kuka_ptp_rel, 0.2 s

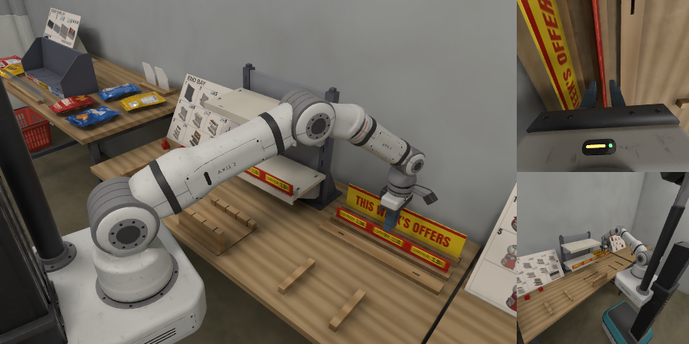R joints 7 67 59 0 55 69, 760 -91 80, 0 0 -100, -97 -24 0, 24. Torso joints 515. Base. Camera -27 -592 810, 46 71 -54, 84 -54 0

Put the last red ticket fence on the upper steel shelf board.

PTP_REL {A1 0.02, A2 2.38, A3 -1.07, A4 0.00, A5 -1.35, A6 -0.02}
GRIP(17.8)
